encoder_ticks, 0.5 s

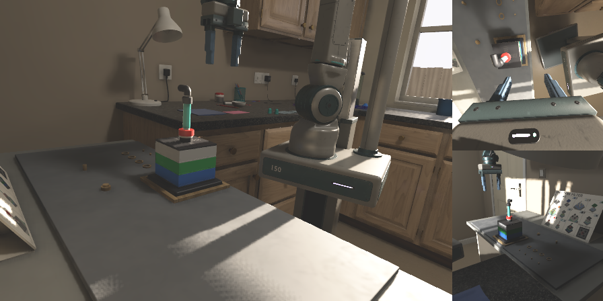R joints 42 -7 13 112 2 74 -105, 363 -161 326, 0 0 -100, -97 25 0, 70. Torso joints 476. Camera 965 258 295, -81 -53 -26, -56 83 7
2530,1973,2196,3323,2066,2893,849,70,476

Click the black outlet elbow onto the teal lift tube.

done
